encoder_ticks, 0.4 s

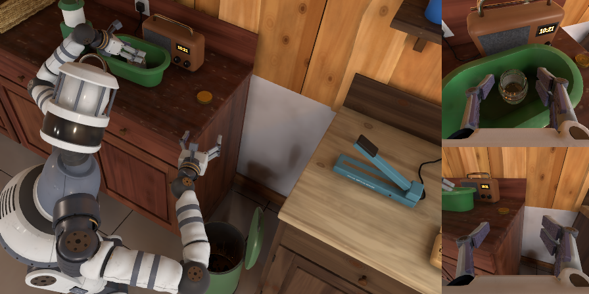R joints 103 29 95 120 16 30 68, 443 131 946, 47 87 -14, 88 -47 0, 96. L joints 148 122 103 123 -103 -89 -161, 276 580 983, 69 34 -64, 44 -90 0, 80. Torso joints 377. Camera 207 -746 1989, 21 61 -77, 97 -25 6
3219,2383,3126,3413,2226,2394,2820,96,3729,3437,3220,3446,879,1032,218,80,377

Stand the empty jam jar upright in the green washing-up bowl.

3217,2383,3125,3413,2225,2394,2820,96,3694,3396,3353,3446,954,949,234,80,377
